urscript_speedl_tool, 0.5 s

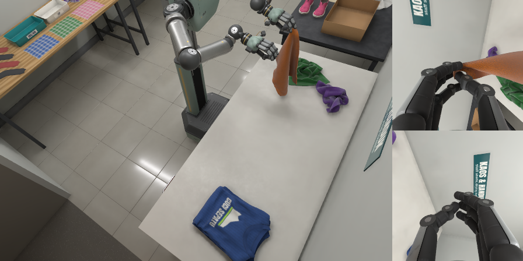R 258 933 992, 75 24 -62, 17 -97 -16, 0, tips 0 -5 144, 23 3 146, 0 9 148, -23 2 146. L 388 939 1194, 74 37 -57, -29 93 22, 1, tips 0 4 143, 23 0 143, 0 -15 149, -23 8 141. Base. Camera 2266, -12 84 53, 99 14 0

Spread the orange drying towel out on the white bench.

speedl(in_tool([-0.001, 0.000, 0.001, 0.00, 0.00, 0.00]), a=5) # right
rq_move(255) # right
set_thumb([0.000, 0.000, -0.002]) # right
set_index([0.000, 0.000, 0.000]) # right
set_middle([0.000, 0.000, 0.000]) # right
set_ring([0.000, 0.000, 0.000]) # right
speedl(in_tool([0.000, 0.000, 0.000, 0.00, 0.00, 0.00]), a=5) # left
rq_move(255) # left
set_thumb([0.000, 0.000, 0.000]) # left
set_index([0.000, 0.000, 0.000]) # left
set_middle([0.000, 0.000, 0.000]) # left
set_ring([0.000, 0.000, 0.000]) # left
set_base([-0.009, -0.256, -0.007])
